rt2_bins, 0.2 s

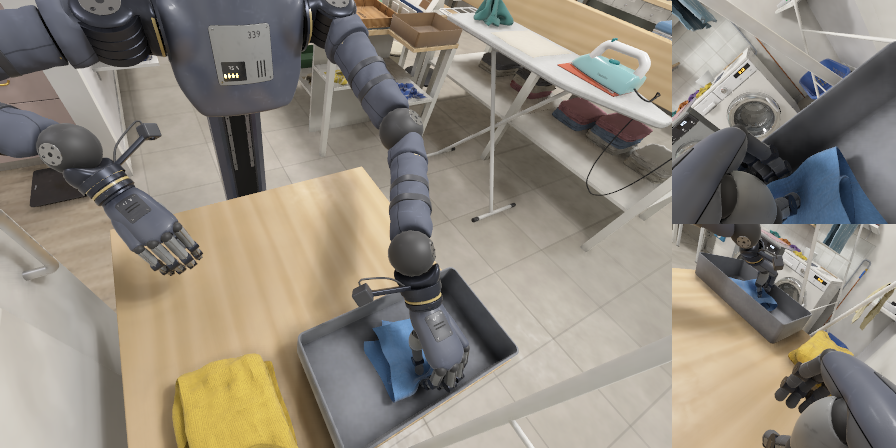R 445 -214 902, 12 24 -96, 91 37 21, 31, tips 15 24 124, 21 69 125, 4 70 125, -13 70 122, -28 72 109. L 795 95 831, 24 0 -97, -97 0 -24, 7, tips 16 -37 123, 21 -58 126, 3 -59 126, -13 -62 123, -28 -62 110. Base. Camera 814 -160 1389, -52 36 -77, 44 89 12

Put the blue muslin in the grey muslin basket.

0 128 128 128 128 128 128 172 128 128 128 128 128 128 128 128 128 128 128 128 128 128 128 127 128 130 128 128 128 184 128 130 128 129 127 126 129 126 128 128 125 128 128 126 128 128 128 128
